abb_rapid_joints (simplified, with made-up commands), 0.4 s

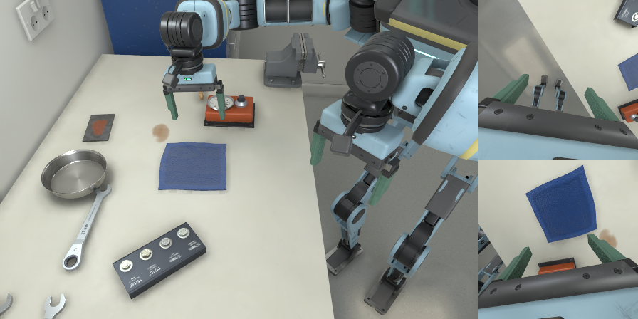R joints 95 64 -53 97 87 -101 -11, 506 -398 132, -2 13 -99, 66 -75 -11, 110. L joints 131 13 -85 88 -80 97 -103, 499 7 225, 0 0 -100, 0 -100 0, 110. Torso joints 348. Camera 909 187 662, -49 -53 -70, -74 67 1
T_ROB_R: MoveAbsJ [94.6,64.0,-53.1,96.9,87.4,-101.1,-11.5], v10, fine, tool0;
T_ROB_R: g_MoveTo 110.0;
T_ROB_L: MoveAbsJ [131.4,12.8,-85.4,88.4,-80.1,97.1,-103.3], v10, fine, tool0;
T_ROB_L: g_MoveTo 110.0;
Set_torso [347.8];

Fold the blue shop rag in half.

T_ROB_R: MoveAbsJ [103.4,62.8,-62.6,95.5,86.9,-100.6,-13.9], v100, fine, tool0;
